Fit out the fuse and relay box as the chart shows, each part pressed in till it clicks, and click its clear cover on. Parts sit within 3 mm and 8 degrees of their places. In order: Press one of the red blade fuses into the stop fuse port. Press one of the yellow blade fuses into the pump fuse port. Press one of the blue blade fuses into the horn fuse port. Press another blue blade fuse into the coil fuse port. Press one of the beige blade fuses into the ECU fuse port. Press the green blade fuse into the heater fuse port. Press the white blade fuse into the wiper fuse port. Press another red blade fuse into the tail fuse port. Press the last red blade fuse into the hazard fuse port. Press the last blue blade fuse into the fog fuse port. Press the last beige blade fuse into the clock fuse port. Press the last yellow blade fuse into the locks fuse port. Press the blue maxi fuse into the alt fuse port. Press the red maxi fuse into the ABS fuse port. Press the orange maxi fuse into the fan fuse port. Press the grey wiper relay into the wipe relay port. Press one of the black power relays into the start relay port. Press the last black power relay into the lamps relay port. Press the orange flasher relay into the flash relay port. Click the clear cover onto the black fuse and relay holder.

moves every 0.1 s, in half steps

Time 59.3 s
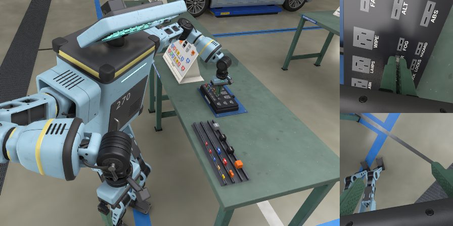C540 R473653339500600500453500412110e396593344 L584719568500600500404500472004e523629599

L500520500
L500524500
L500522500
hold
hold
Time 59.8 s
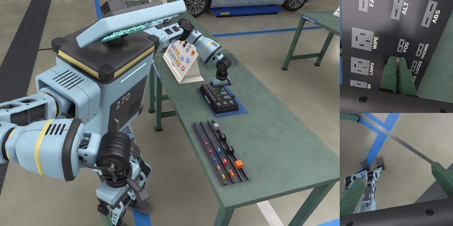C540 R472653339500600500453500412110e396592344 L584720568501600500404501472004e523629598

hold
L500508500
L500502500
L500500500
L500500500500500500512
